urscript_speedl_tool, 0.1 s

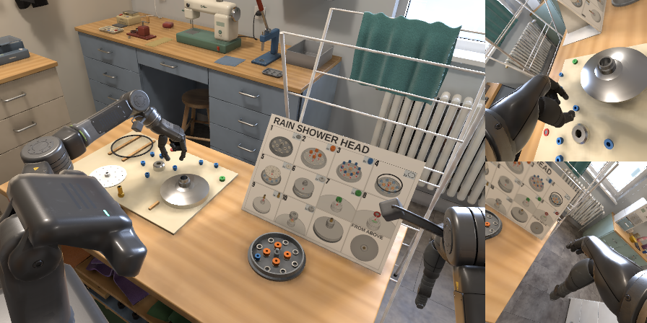R 329 493 374, 0 100 0, 55 0 84, 96, tips 15 -12 123, 21 106 124, 4 106 125, -13 107 122, -28 104 102. L -204 685 967, 0 100 0, -99 0 -11, 15, tips 15 -26 124, 15 -69 126, 6 -43 75, -10 -40 66, -21 -39 59. Base. Camera 748, 2 58 81, 100 -3 0

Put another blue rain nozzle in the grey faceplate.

speedl(in_tool([0.000, 0.000, 0.000, 0.00, 0.00, 0.00]), a=5) # right
rq_move(0) # right
set_thumb([0.000, 0.000, 0.000]) # right
set_index([0.000, 0.000, 0.000]) # right
set_middle([0.000, 0.000, 0.000]) # right
set_ring([0.000, 0.000, 0.000]) # right
set_little([0.000, 0.000, 0.000]) # right
speedl(in_tool([-0.005, 0.000, 0.025, 0.00, -0.01, -0.08]), a=5) # left
rq_move(215) # left
set_thumb([0.000, 0.000, 0.000]) # left
set_index([0.000, 0.000, 0.000]) # left
set_middle([0.000, 0.000, 0.000]) # left
set_ring([0.000, 0.000, 0.000]) # left
set_little([0.000, 0.000, 0.000]) # left
set_base([0.000, 0.000, 0.00])
